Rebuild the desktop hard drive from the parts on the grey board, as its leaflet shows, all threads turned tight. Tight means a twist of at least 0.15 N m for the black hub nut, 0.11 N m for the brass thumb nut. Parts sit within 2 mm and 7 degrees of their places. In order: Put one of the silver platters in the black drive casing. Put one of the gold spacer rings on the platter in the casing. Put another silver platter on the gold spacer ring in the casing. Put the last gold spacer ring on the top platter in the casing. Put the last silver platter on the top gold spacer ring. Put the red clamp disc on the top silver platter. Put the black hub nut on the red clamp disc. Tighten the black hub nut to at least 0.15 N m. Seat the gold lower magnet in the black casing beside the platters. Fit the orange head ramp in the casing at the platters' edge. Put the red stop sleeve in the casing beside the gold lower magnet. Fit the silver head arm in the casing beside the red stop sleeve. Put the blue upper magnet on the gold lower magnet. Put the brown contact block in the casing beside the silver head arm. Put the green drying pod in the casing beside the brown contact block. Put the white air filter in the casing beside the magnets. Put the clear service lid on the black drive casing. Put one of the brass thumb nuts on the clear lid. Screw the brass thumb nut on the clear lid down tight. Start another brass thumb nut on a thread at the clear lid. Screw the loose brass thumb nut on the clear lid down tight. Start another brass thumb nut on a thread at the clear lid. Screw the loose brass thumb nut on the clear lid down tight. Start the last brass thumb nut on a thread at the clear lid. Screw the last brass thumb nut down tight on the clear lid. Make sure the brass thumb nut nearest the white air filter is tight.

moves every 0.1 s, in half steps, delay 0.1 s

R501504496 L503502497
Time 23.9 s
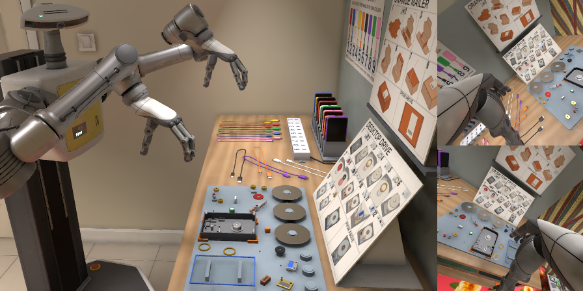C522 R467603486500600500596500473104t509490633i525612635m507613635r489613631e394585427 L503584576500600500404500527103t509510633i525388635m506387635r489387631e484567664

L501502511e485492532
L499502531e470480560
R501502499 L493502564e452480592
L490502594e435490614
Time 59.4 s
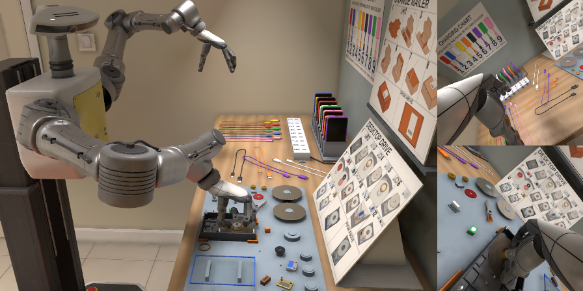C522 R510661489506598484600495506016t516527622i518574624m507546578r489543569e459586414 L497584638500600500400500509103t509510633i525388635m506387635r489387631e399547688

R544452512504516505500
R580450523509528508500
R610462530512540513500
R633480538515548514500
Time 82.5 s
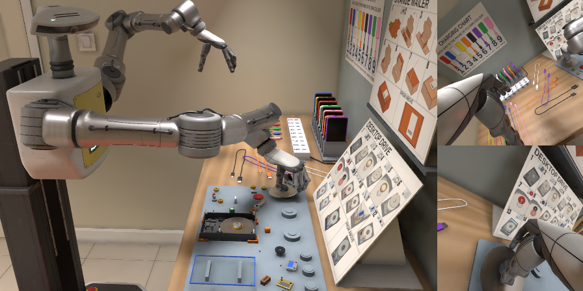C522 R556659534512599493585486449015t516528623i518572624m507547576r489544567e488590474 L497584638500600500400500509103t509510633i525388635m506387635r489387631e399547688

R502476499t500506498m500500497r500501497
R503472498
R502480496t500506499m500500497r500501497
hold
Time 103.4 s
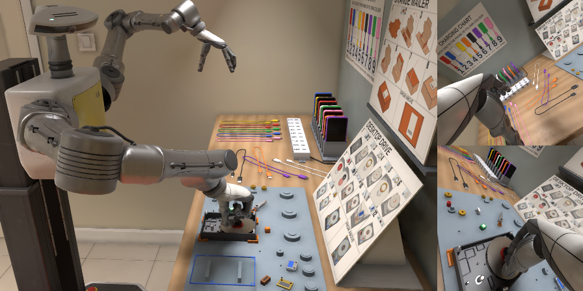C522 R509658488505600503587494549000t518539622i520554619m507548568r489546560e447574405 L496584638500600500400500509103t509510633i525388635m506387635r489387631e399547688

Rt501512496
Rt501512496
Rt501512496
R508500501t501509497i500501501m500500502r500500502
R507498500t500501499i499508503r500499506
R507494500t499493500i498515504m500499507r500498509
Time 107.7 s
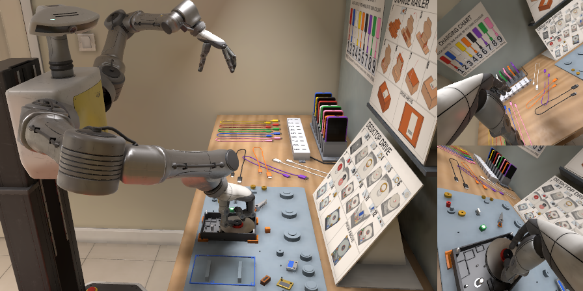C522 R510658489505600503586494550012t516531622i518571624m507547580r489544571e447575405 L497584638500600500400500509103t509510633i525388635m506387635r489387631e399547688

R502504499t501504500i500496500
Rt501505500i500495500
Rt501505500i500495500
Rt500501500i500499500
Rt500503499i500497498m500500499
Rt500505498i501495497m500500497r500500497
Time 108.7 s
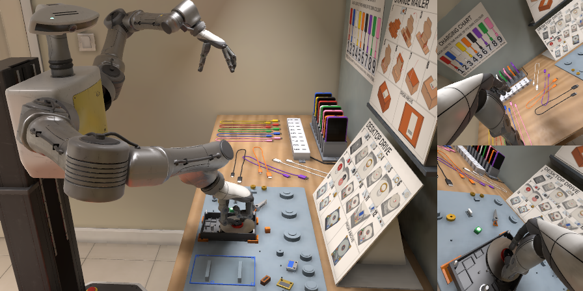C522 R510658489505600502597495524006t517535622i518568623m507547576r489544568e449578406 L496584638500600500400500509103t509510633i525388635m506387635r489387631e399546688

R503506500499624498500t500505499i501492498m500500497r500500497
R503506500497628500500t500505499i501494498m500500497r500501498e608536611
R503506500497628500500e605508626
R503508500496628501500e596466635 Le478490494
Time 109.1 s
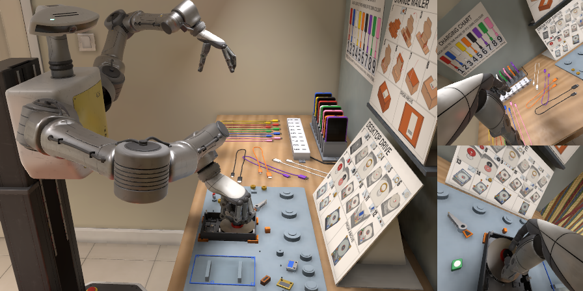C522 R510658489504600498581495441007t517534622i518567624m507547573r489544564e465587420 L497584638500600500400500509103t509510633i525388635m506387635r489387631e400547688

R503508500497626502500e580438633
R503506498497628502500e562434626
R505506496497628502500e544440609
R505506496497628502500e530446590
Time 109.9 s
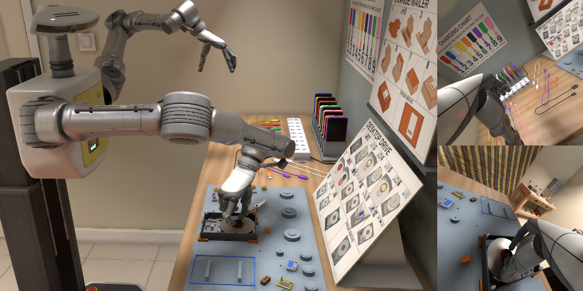C522 R510658490496600495433494426007t517534622i518567624m507547572r489545564e483573453 L497584639500600500400500509103t509510633i525388635m506387635r489387631e399546688

R504506492500628500500
R502506493500626500500t500507498i501494498e470530430
R502508493503628500500t500507498i501493497m500501499r500501499
R502508493503628500500t500508498m500501498r500501498
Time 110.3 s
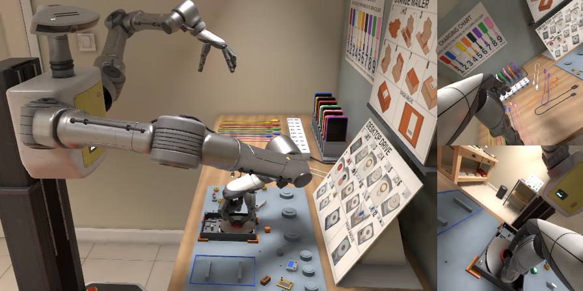C522 R510658490494600500402494517007t517534622i518567624m507547572r489545564e479582442 L497584638500600500400500509103t509510633i525388635m506387635r489387631e399546688

R500506493503628500500
R500506493502628499500t500509498i501492497m500500498r500501498
R500508493503628500500
R498508494503628500500
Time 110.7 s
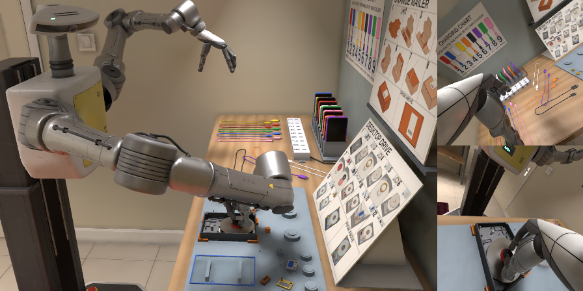C522 R510658490497600503442495581007t517534622i518567624m507548570r489546562e466584421 L497584638500600500400500509103t509510633i525388635m506387635r489387631e399546688

R499506496503614500500
R499506496503568500500t500508498m500501499r500500499
R500506497503526500500t500508498
Rt500508497
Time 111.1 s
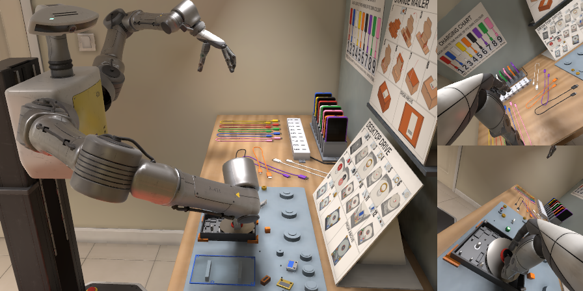C522 R510658489501600505512495599007t517535622i518567624m507549569r489546561e452580408 L496584638500600500400500509103t509510633i525388635m506387635r489387631e399546688

Rt500508497
Rt500508497
Rt500505499i501495498
Rt500501500i500499500
R500504497500486500500t500499500i500501500
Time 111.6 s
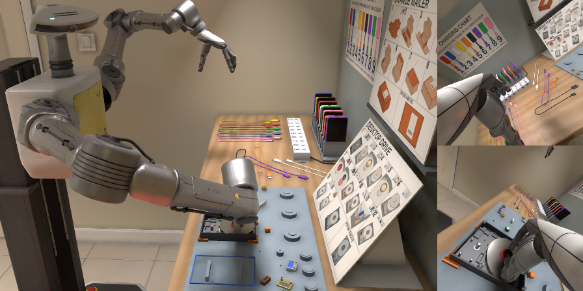C522 R510658489501600505514495599007t517534622i518567624m507549568r489546560e451580408 L497584638500600500400500509103t509510633i525388635m506387635r489387631e399546688

R500506497500440500500
R503506498501398502500t500498500i500501500
R506506501501378502500t500498500i500502500e589520586
R506504501498374501500t500498500i500502500
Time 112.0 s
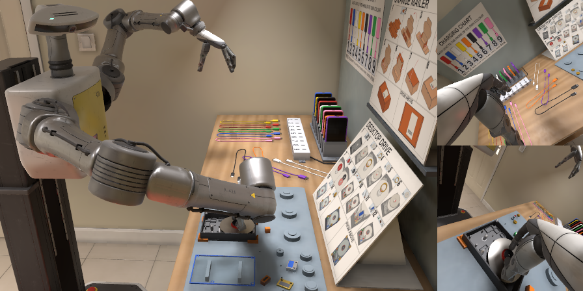C522 R510659489499600506477494597009t517533622i518569624m507549568r489546560e458584413 L496584638500600500400500509103t509510633i525388635m506387635r489387631e399546688

R504502502498372501500
R503500500498372501500
R503502500498374501500m500499504r500498504
R503502500496374501500m500498507r500499505e555472604
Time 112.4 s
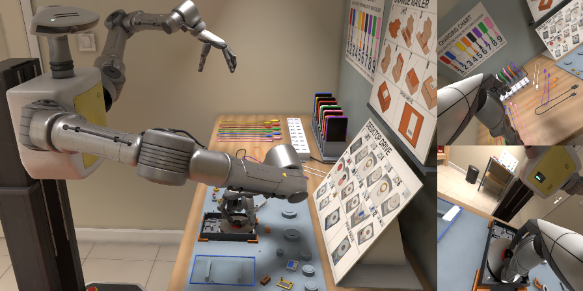C522 R510659489495600504406494532012t517531622i518571624m507549568r489546560e474586432 L497584638500600500400500509103t509510633i525388635m506387635r489387631e399546688

R503502500496374501500m500499506r500499505
R503500500497372500500m500499506r500499505e532442583
R502502499497372500500m500500505r500499505e521426572
R502500499497374500500r500499504
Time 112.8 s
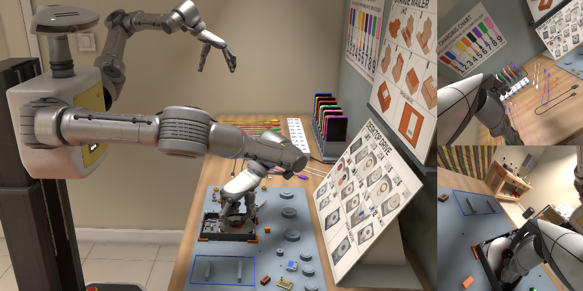C522 R510659490494600498415494447011t517531622i518571624m507547576r489544567e482579448 L497584638500600500400500509103t509510633i525388635m506387635r489387631e399546688

R500500497497374500500
R500500497499374498500m500500501r500500501
R500502497499374498500r500500501e489434508
R500502497500374500500e483442490
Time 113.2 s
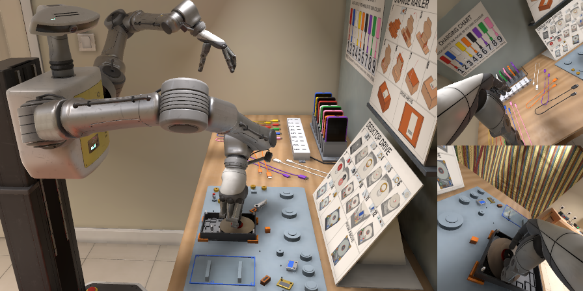C522 R510659489499600494488494401011t517531622i518571624m507547579r489544570e483566454 L497584638500600500400500509103t509510633i525388635m506387635r489387631e399546688

R502500499500372500500m500500501
R503500498500372500500
R502502496502374499500
R500502497502374499500
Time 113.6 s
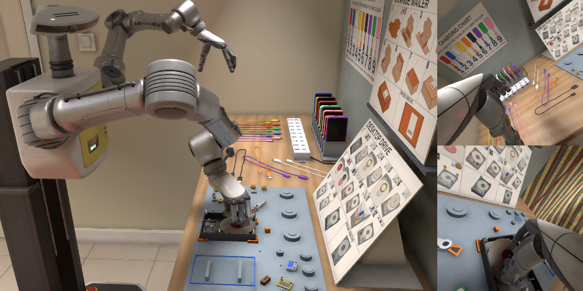C522 R510659489503600495570494429011t517531622i518571624m507547580r489544571e477556447 L497584638500600500400500509103t509510633i525388635m506387635r489387631e399546688

R500500497502374499500
R499500496502388499500e441468434
R499502496503432500500
R502502499503474500500
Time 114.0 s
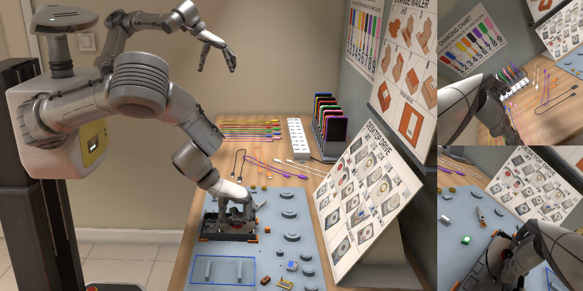C522 R510659489506600499600494501011t516531622i518571624m507547580r489544571e465549431 L496584638500600500400500509103t509510633i525388635m506387635r489387631e399546688

R503502500
hold
Rt500502500i500497500
R502502496t501505500i501494500
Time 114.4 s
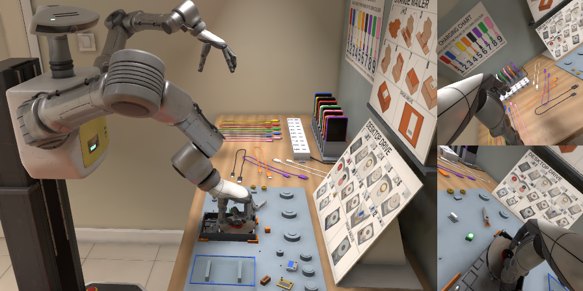C522 R510659490506600500600495506011t516531622i518571624m507547580r489544571e463548429 L497584639500600500400500509103t509510633i525388635m506387635r489387631e399546688

hold
Rt501505500i500499499
Rt500502499i500497498
Rt500505498i500494497m500500498r500500498
R503504498500516500500m500500496r500500497
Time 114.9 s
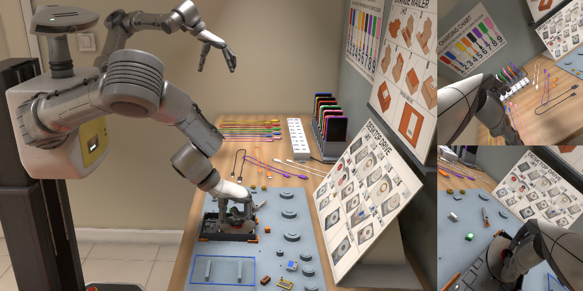C522 R510658489506600500600494506007t517534623i518567623m507547580r489544571e463548429 L497584638500600500400500509103t509510633i525388635m506387635r489387631e399546688

R503504498500560500500r500500497
R502504499500602500500t501507498m500500497r500500497e563526578
R503504500500622500500t501508498i501494498m500500497r500500497
R503506500498626501500t501508498m500500497r500500497
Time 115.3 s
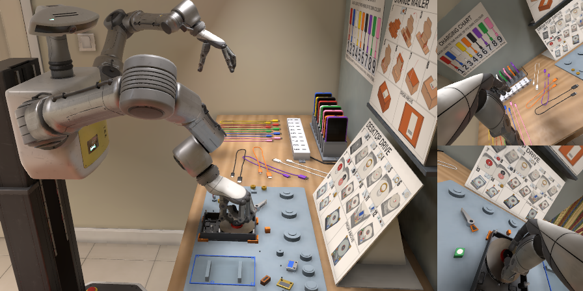C522 R510658489505600499595494469007t517533622i518566623m507547576r489544568e469551435 L496584638500600500400500509103t509510633i525388635m506387635r489387631e399546688

R503506500498626501500t501509497i501493497m500500497r500500497e557544590
R503506500498626501500t501509497m500500497r500501497
R503506500498628501500
R504506499500628500500t500509497m500500497r500501498
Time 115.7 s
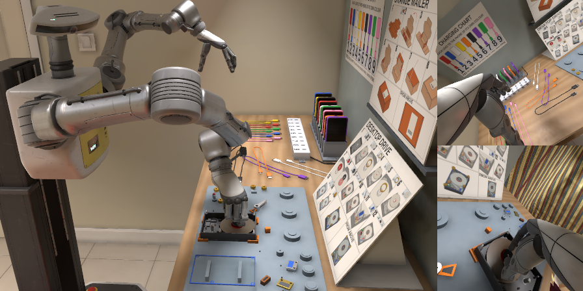C522 R510658489501600494525494403007t517533622i518566624m507547572r489544563e479560449 L497584638500600500400500509103t509510633i525388635m506387635r489387631e399547688

R503506498500626500500
R503506498500626500500t500509497m500501497r500501498e514536522
R503506498500626500500
R503506498500626500500e500536487
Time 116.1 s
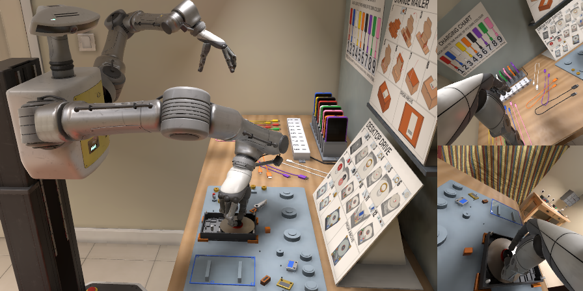C522 R510658490496600495440494420007t517534622i518567624m507548569r489546561e483571453 L497584638500600500400500509103t509510633i525388635m506387635r489387631e399546688

R504506495500626500500
R504506495500628500500
R504506495500628500500
R504506495502628499500
